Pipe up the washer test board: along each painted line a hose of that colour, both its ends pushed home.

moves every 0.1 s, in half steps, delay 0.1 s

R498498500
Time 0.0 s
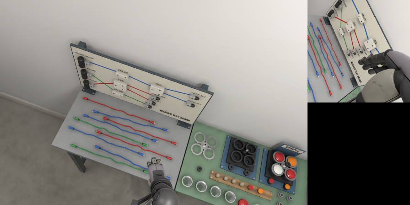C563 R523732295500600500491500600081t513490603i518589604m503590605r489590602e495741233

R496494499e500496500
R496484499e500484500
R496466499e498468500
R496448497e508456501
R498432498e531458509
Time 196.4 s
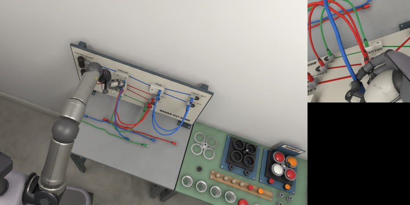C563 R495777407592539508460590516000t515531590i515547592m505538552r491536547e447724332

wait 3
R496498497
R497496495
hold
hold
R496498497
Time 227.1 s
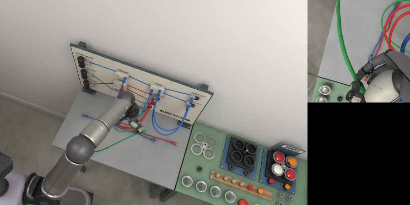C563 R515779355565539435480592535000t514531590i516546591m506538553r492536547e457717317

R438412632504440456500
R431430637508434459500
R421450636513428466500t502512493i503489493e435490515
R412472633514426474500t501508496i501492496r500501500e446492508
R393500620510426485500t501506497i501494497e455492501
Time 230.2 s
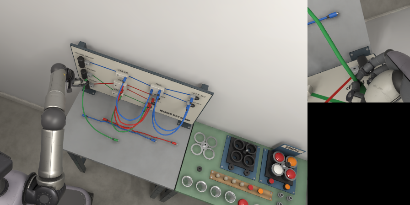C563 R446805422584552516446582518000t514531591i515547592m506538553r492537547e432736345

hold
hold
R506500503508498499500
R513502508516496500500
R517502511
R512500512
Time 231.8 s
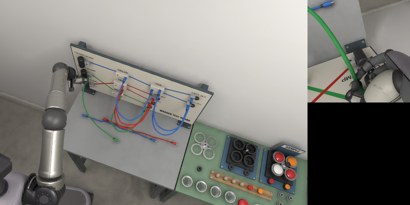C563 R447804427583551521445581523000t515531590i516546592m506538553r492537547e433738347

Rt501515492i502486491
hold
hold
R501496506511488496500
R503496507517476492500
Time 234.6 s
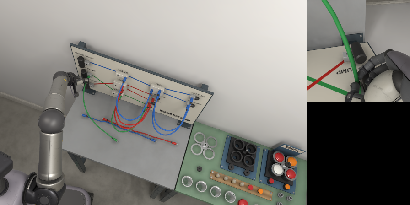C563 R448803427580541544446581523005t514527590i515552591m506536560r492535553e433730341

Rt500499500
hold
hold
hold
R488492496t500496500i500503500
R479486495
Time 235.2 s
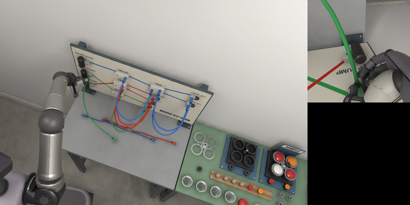C563 R448803427580541544446581523009t514524590i515555591m506537562r492534556e433730341

R471482494
R471480492500500502500
R476478482499502508500
R486476470498506516500
R505474450497516532500
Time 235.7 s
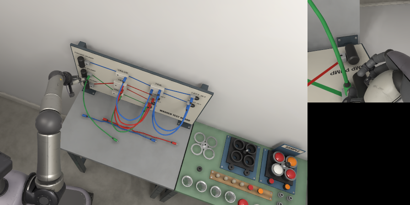C563 R443800425579544543443579523014t514521590i515557591m506537562r492534556e432727338

R522476432498526544500
R538486421498536554500
R549500414501544559500
R557518413504550557500
R561534412508554556500
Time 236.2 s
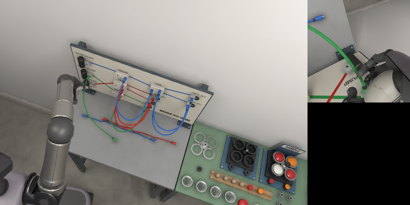C563 R450799411568569526427557538014t514521590i515557591m506537562r492534556e447721328

R562554410510558554500
R562570408513560550500
R561588404513560548500
R559602402516562545500
R557614399516564543500
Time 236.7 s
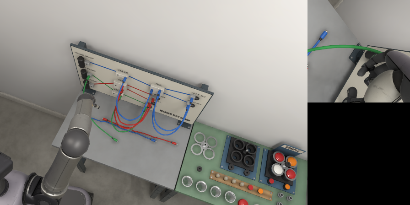C563 R462813393548587510434528569014t514521590i515557591m506537562r492534556e460719318

R557620399518566539500
R557620401519568535500
R558618406520568531500
R559606414518570527500
R560592422517572523500
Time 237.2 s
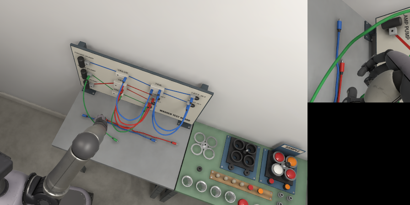C563 R472837374528596504467506594014t514521590i515557591m506537562r492534556e468726319

R560568436515574518500
R560546450512576516500
R557522468508576513500
R553508484504574511500
R545502499501566508500
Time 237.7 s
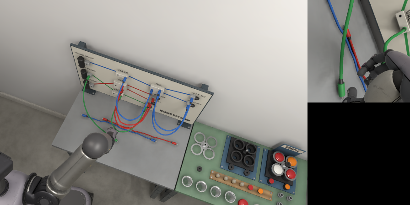C563 R484846365517598500516497599014t514521590i515557591m506537562r492534556e472732322

R533500507499556508500
R521502511497542506500
R511504510497530506500
hold
Ri499501500
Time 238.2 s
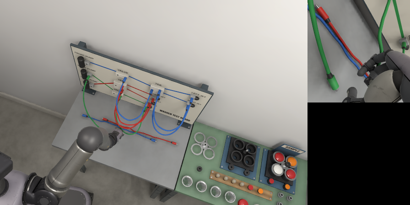C563 R488847366512599494544500590014t514521590i515557591m506537562r492534556e467732328

hold
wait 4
R500498502
hold
hold
hold
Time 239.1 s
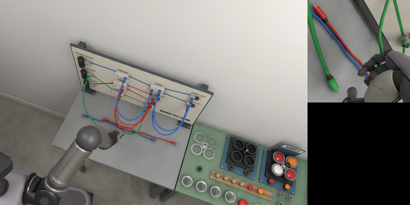C563 R489847367512599494545500590014t514521590i514558591m506537562r492534556e467732328

hold
R483512504500502500500t500501500i500499500
R471526506500504500500t500503499i500497499r500500499
R464542509t500503500i500497500r500500499
R466552509498504500500i500498499
R475548508t501506498i501495498m500500498r500500498
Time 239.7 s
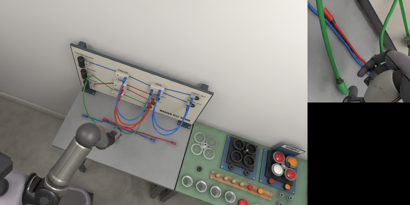C563 R485852368512599494546500589010t514523590i514555591m506537562r492534555e465736333

R483538506t500499500i500499500m499500500r500500501
R490522502t500502499i500496499m500500499r500500499
Rt500499502i500501502m500500502r500500502
Rt500502500i500498500m500500501r500501500
Rt500501501i500498501r500500501
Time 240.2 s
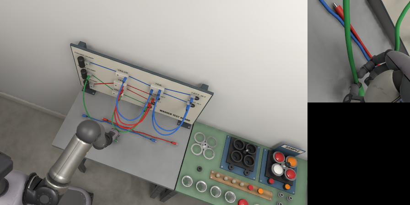C563 R483857369512599493547500588007t515526590i515553591m505537562r492534555e465741337

R498500498t500504500i500496500
Ri500496501
Ri501495500
Rt500503500i501495500
Ri501495500
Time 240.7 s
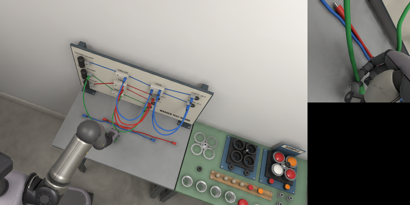C563 R483857368512599493547500588000t515529590i516547592m505537562r492534555e465741337

R498498500t500500499i500498499
Rt500504498i500495497m500500499r500500499
Rt501508496i501492495m500500497r500500497
Rt501509496
Rm500500497
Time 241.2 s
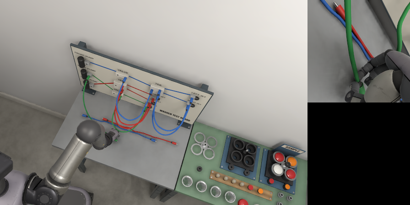C563 R483857368512599493547500588000t515530590i516545591m505537560r492534553e465741337

Rm500500497r500500498
Ri502492495r500500498
Rm500500497r500500498
Rt501509496r500500498
Rm500500498r500500498
Ri498492495m500500498r500500498
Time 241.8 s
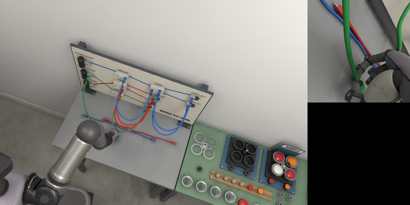C563 R483857368512599493547500588000t516531590i519545591m505537556r492534550e465741337

Rt500510495i498490494m500500498r500501498
R497500495500494498500t500512493i498489493m500501498
R498500490500488498500
R496498485499472496500t501513493i499488492r500501499
R496496483499458496500
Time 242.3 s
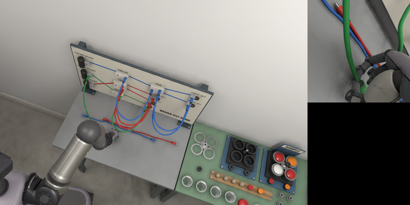C563 R482858368513599494544500590000t515531589i517545591m505538553r492535548e466741336

R494494485497442495500e549496455
R492490489495432495500e552494447
R488488496490424497500r500501500
R485486504488422496500
R482486512487422494500
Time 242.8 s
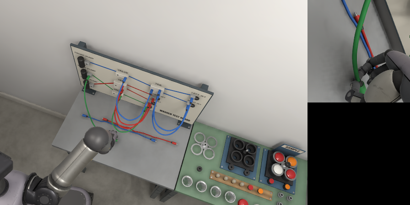C563 R481856366517598496505503600000t515531589i517545591m505538553r492536547e475740327

R479484517483422491500t501511495i502489494
R476484523479424489500t500507497i500493496r500500499
R471482530474426484500t500506498i501494497
R468482538471430480500
R465480545470432473500
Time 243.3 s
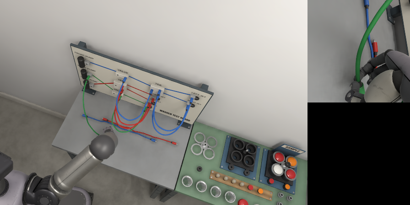C563 R478854370526596495456517588000t515530590i516546591m505538553r492536546e478739322

R462476553466436469500
R461470561467440463500r500500501
R463462573468442457500
R467450584471444453500
R479432598475446450500
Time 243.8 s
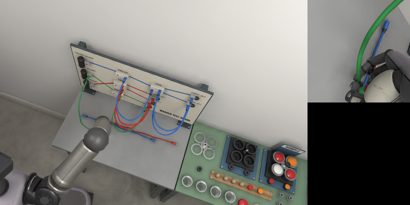C563 R472848381550586490432546557000t515530590i517546592m505538553r492536547e468738333

R492418610480448446500t501508496i501492495
R511412615486450443500t501509496i501491495
R524418613488452444500t501511495i501489494
R530436595491458448500t501512494i500489493
R529458575493464454500t501513493i502487492
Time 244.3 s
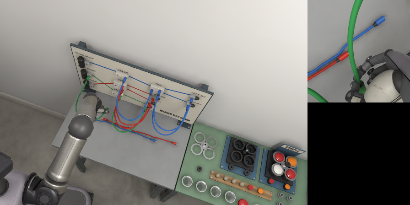C563 R474833403579562503440575528000t515531590i516545592m505538553r492536547e454739342

R525476550495474465500t502514492i503486491
R518490531498482475500
hold
hold
hold
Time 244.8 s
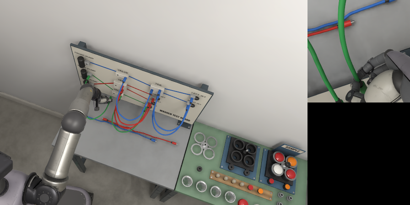C563 R478829412588546514452586517000t515531590i516545591m505538553r492536547e449742346

hold
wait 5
R504498501502506500500
R509500505502512502500
R513500510502512502500
R510500514
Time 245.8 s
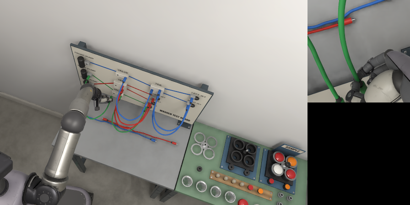C563 R479829412588546512453586519000t515531590i516545591m505538553r492536547e450744346

R506500513502504500500
R500498512
R498498512
R496500512
R496498512
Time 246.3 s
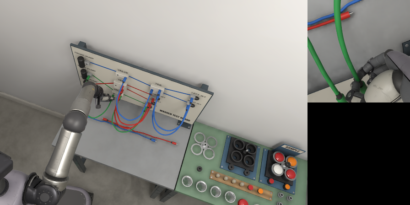C563 R481829415588546510453586521000t515531589i516545591m505538553r492536547e450746348

R496498514
hold
hold
Rt502513493
R501500508
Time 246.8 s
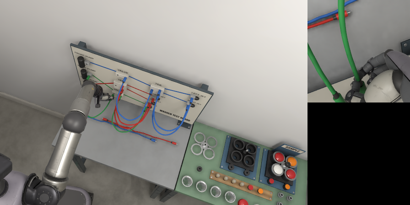C563 R480829415588546510453586521000t515531589i516545591m505538553r492536547e449747348

hold
hold
R504502515
R509502522t501514494
R510502530
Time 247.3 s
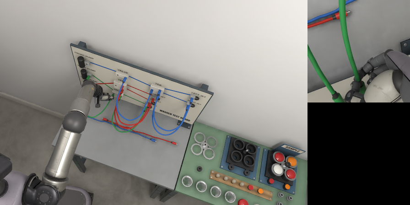C563 R480830416588546510453586521000t515531589i516545590m505538553r492536547e450748348

R511500534
R509500534
hold
R502500512i502488493
R498500500
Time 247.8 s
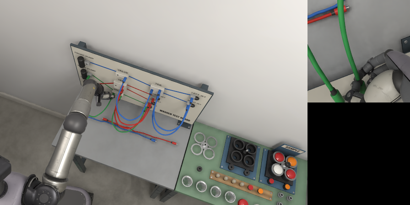C563 R481830418588546510453586521000t515531588i516544590m505538553r492536547e450751349

R497498492
R496498485
R496498485
Ri502487492
hold
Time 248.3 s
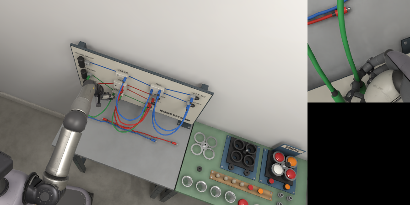C563 R481829417588546511453586521000t515531589i516545591m505538553r492536547e450747348

hold
hold
hold
Rt501509495i501492494m500499502r500499502
Rt501501499i500501498m500500505r500499504
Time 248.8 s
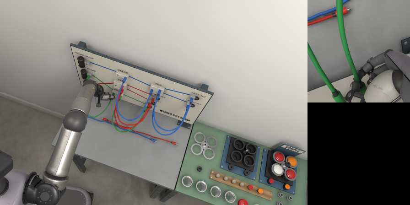C563 R481829417588546510453586521000t515531590i517545592m505538553r492536547e450747348

Rt500495501i498508500m500499508r500497506
Rt500493501i495510500m500499507r500498506
Ri497509501m500500505r500499504
Ri499503501m500500502r500500503
Rt500499500m500500501
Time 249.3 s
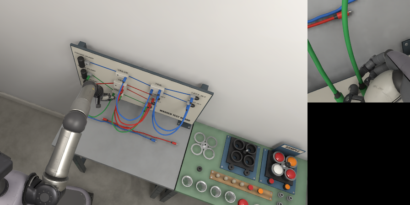C563 R481829416588546510453586521008t514525590i515555592m505537562r492534555e450747348

Ri500499500
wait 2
R488492500t500496501i500504500
R479486503
R471482506t500497500
R473480504500500502500
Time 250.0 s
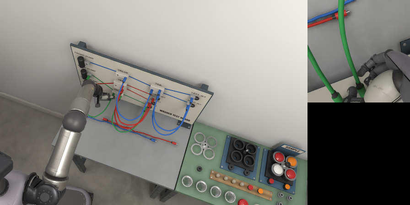C563 R479828416588546510453586521013t514521591i515557592m505536562r492534556e449746348

R487470494501502508500
R501458478502506516500
R508432447502510527500
R503414411505516533500e568410411
R488412375508522529500
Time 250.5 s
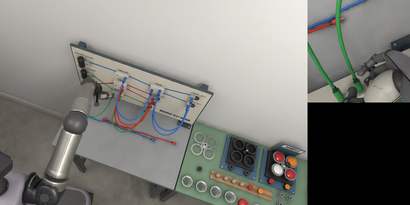C563 R478820411583556507444580524013t514521590i515558592m505536562r492534556e454738341

R478432349509528522500
R484472334510532514500
R501512330511536510500
R532550337511540508500
R559574349513544508500
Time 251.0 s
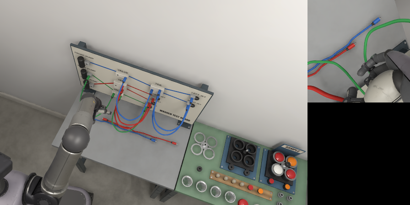C563 R478815381577564496443571541013t514521590i515558592m505536562r492534556e457720321

R581588364515544508500
R597594379517544511500
R611596393519546511500
R625592407523548509500
R641584424527550508500
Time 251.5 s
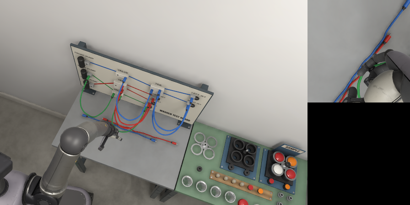C563 R496833357568571481455561565013t514521590i515558592m505536562r492534556e457722324

R654572442533552507500
R667552466540554506500
R678534486546556505500
R680514510550556501500
R679500530553556498500
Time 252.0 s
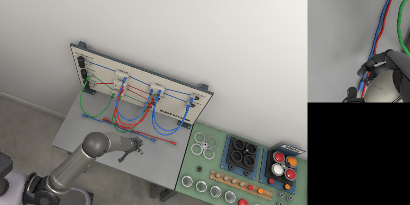C563 R528844351557579478480539590013t514521590i515558592m505536562r492534556e478735319

R672492552553556494500
R664490565552554491500
R640498565546552493500
R615506559539546496500
R578514546529536498500
